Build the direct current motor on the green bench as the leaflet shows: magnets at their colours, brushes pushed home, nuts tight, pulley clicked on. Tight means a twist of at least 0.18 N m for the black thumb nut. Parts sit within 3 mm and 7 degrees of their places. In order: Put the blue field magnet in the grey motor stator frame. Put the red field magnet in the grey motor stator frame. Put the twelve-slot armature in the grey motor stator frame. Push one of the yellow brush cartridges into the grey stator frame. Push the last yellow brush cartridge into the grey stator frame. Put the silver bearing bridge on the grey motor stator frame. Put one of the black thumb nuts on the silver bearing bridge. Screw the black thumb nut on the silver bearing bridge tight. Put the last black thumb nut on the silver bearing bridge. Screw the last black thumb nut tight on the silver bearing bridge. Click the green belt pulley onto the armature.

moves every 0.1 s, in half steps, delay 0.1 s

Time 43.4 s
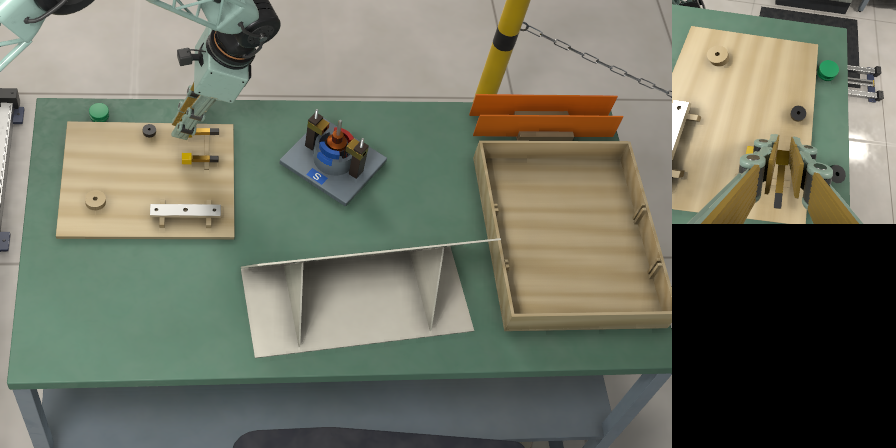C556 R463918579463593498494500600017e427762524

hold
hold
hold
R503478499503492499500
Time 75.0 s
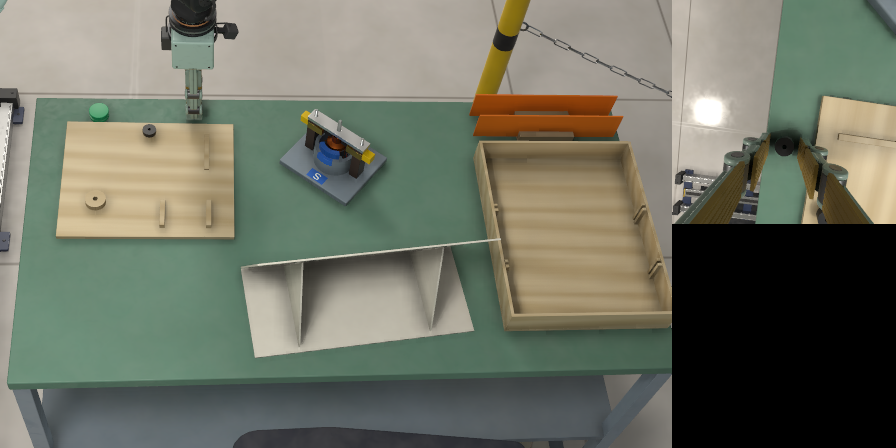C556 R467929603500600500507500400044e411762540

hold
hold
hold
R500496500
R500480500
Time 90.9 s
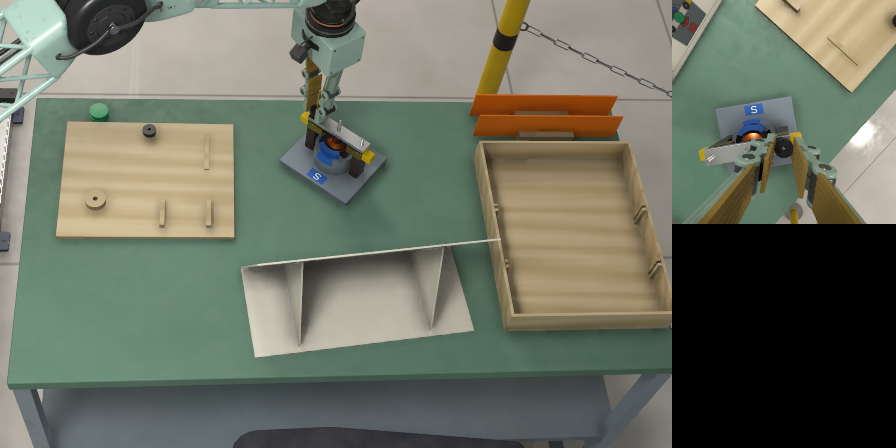C556 R529901582500600500440500580025e439775518

R500498500500584500500
R500498500500584500500
R502498501500586500500
R502498501500584500500
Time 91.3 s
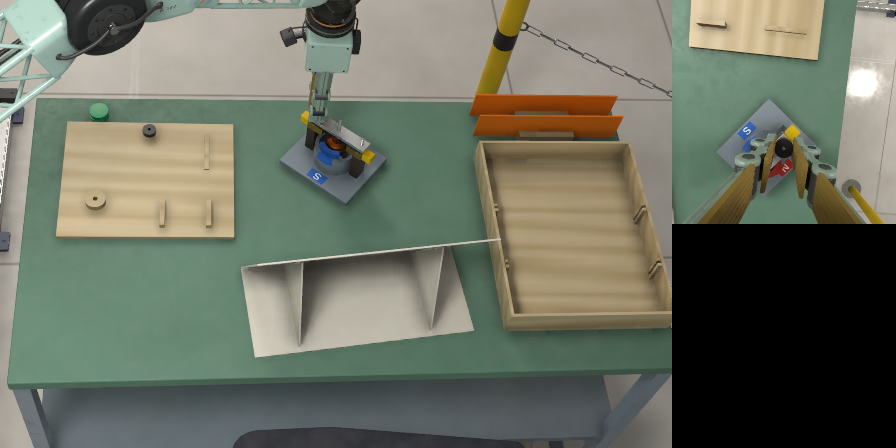C556 R529901582500600500497500600025e439775518

R501498498501584498500
R501498498501584498500
R500498500500586500500
R500498500500586500500
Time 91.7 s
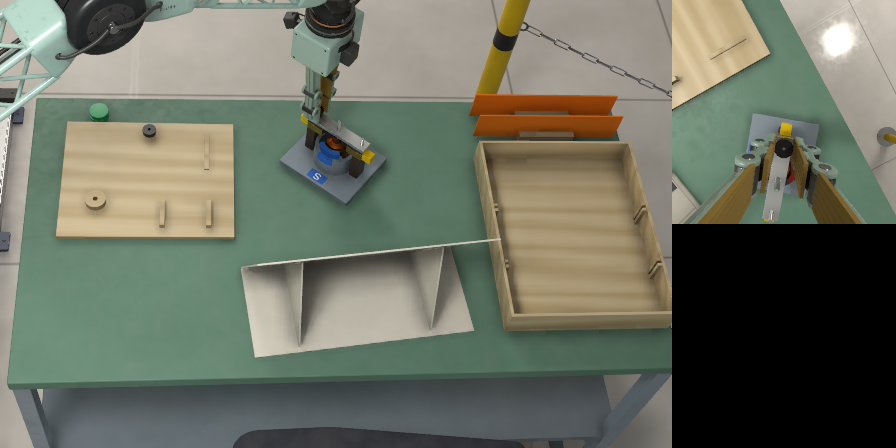C556 R529901582500600500555500584025e439775518

R500498500500584500500
R501498498500584500500
R501498498500584500500
R501498498500584500500
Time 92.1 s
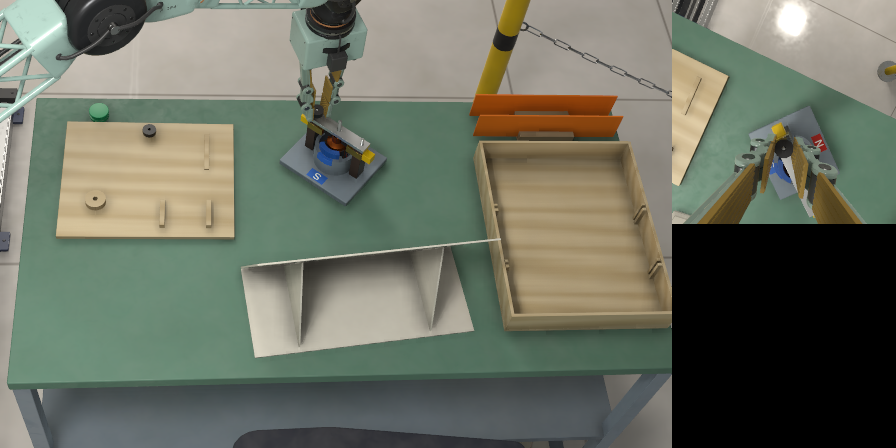C556 R529901582500600500593500537025e439775518

R501498498500584500500
R501498498500586500500
R500498500500586500500
R500498500500584500500
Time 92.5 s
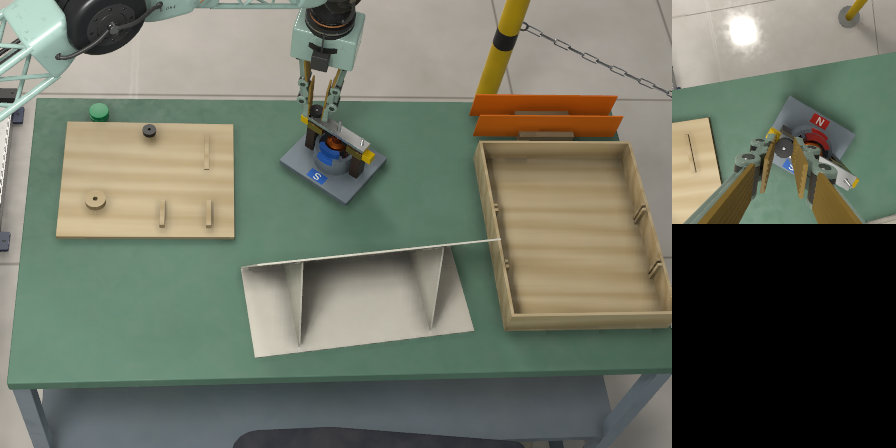C556 R530901582500600500595500470025e439775518

R500498500500564500500
R501498498500532500500
hold
hold
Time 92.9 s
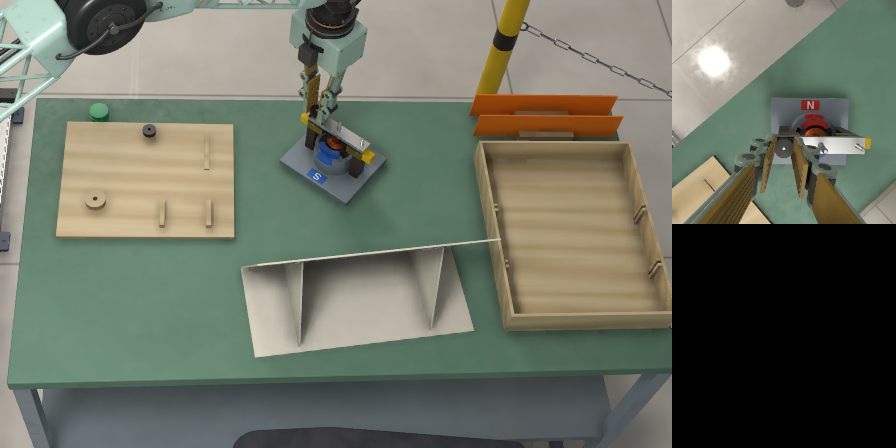C556 R530901582500600500574500432025e439774518

R500498500500498500514
R500498500500498500512
hold
hold
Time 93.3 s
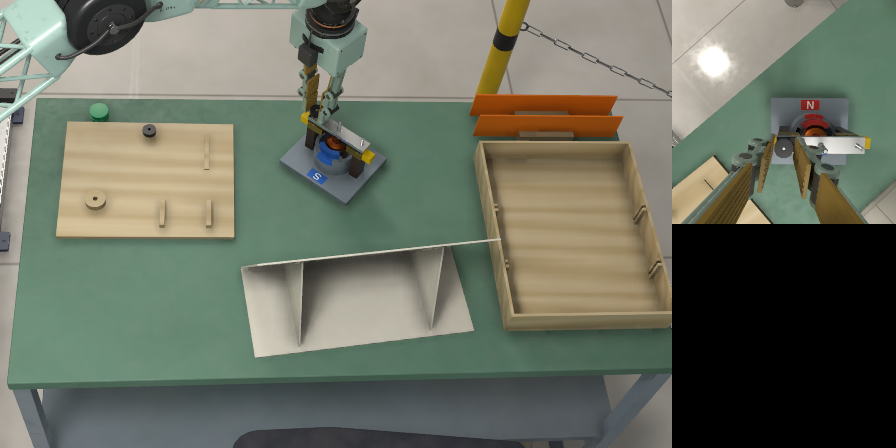C556 R530901582500600500573500432037e439774518

R500502500500492500500
R500502500500464500500
R500500500500434500500
R500500500500416500500
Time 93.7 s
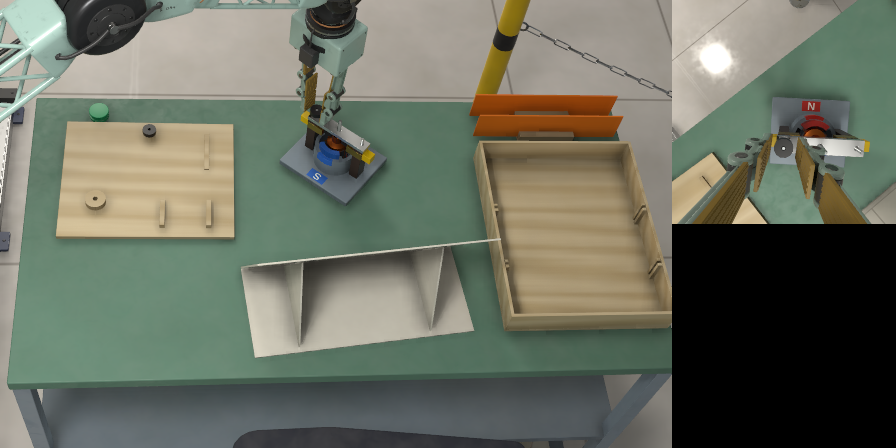C556 R530901582500600500580500440038e439775518

R500500500500414500500
R500500500500416500500
R500500500500416500500
R500500500500414500500
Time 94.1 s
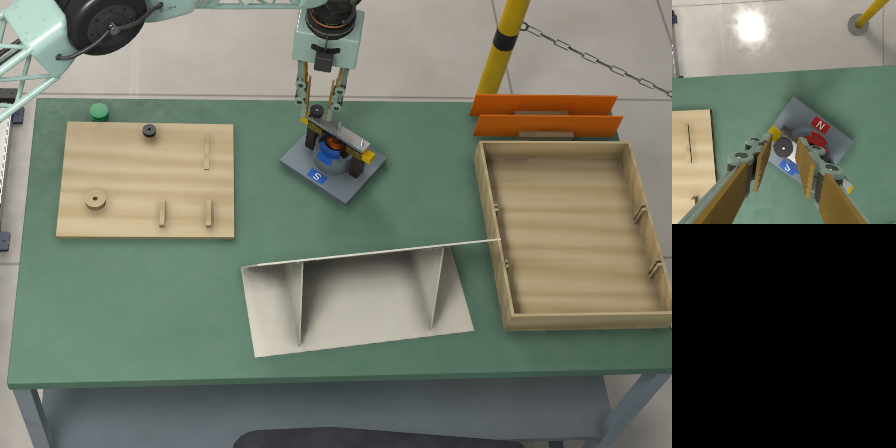C556 R530901582500600500599500488038e439775518

R500500500500414500500
R500500500500416500500
R500500500500416500500
R500500500500416500500
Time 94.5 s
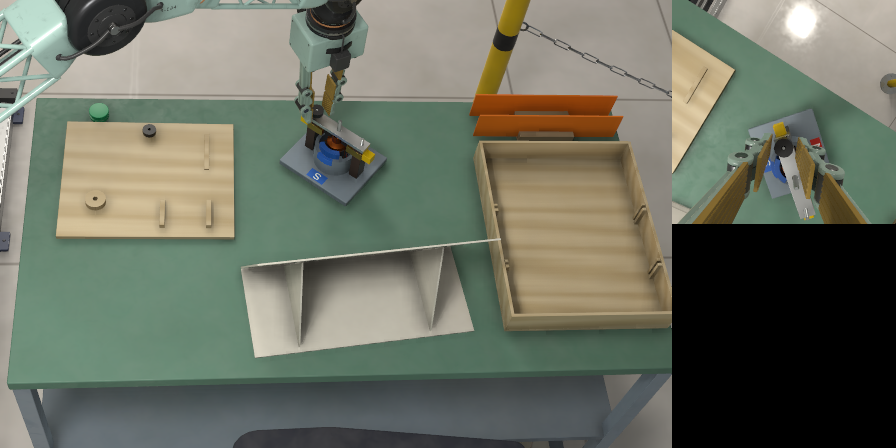C556 R530901582500600500588500547038e439775518

R500500500500416500500
R500500500500416500500
R500500500500416500500
R500500500500416500500
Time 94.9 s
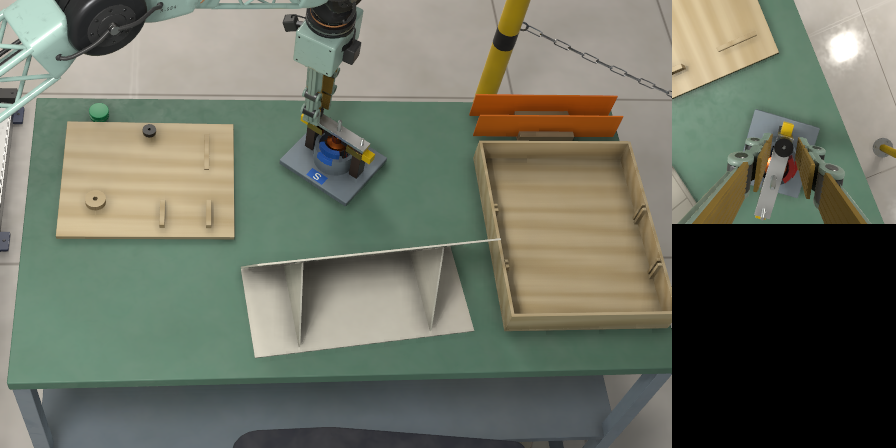C556 R530901582500600500538500592038e439775518

R500500500500416500500
R500500500500414500500
R500502500500414500500
R500500500500416500500
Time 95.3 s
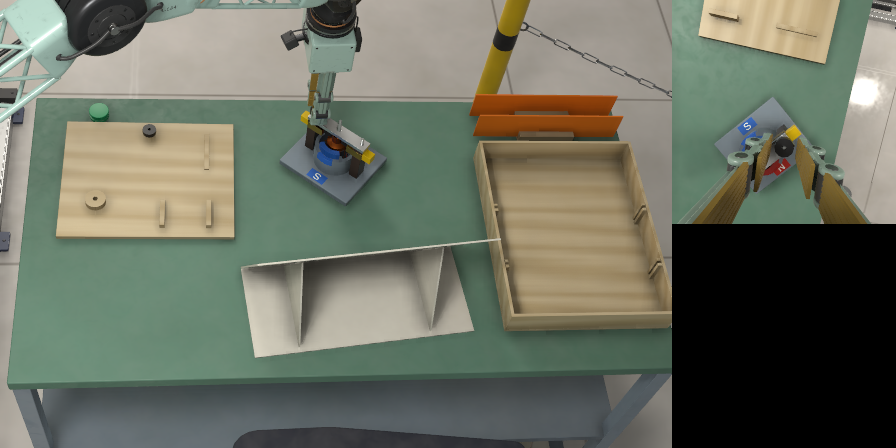C556 R530901582500600500478500598038e439775518

R500500500500416500500
R500500500500416500500
R500500500500416500500
R500500500500416500500
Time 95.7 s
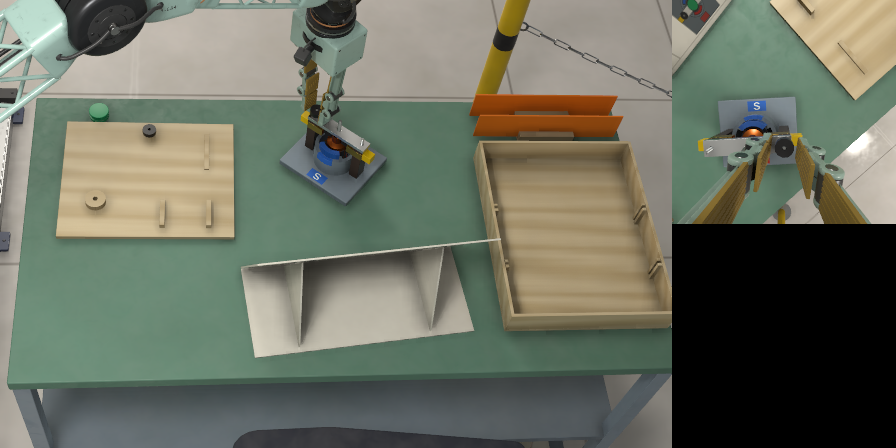C556 R530901582500600500426500567038e439775518

R500500500500416500500
R500500500500416500500
R500500500500416500500
R500500500500414500500
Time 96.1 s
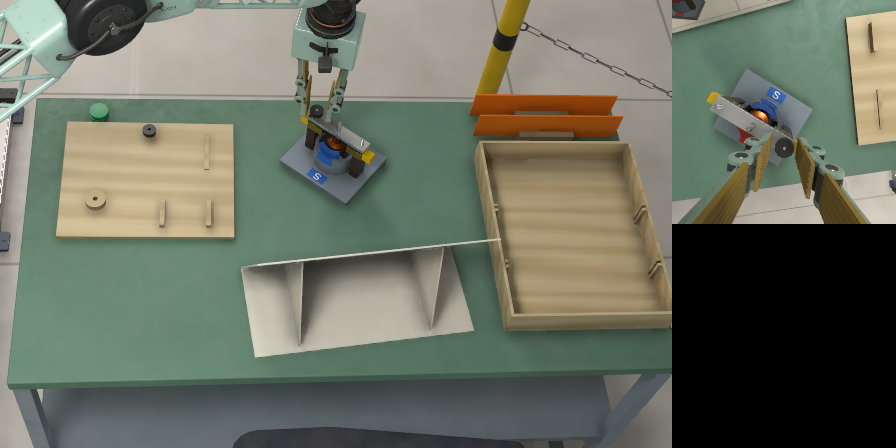C556 R530901582500600500402500521038e439775518

R500500500500414500500
R500500500500416500500
R500500500500416500500
R500500500500416500500
